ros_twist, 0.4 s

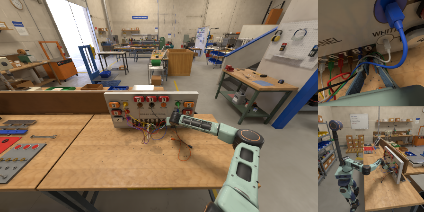R 687 33 80, 64 1 -77, 3 -100 2, 13. Base. Head 0 34. Camera 5 135 730, 83 0 -56, 0 -100 0

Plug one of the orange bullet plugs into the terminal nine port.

twist: {linear: {x: 0.029, y: -0.001, z: 0.001}, angular: {x: 0.00, y: 0.00, z: 0.00}}
gripper: {position: 0.000}
cmd_vel: {linear: {x: 0.000, y: 0.000}, angular: {z: 0.000}}
head: {pan: 0.00, tilt: 0.00}
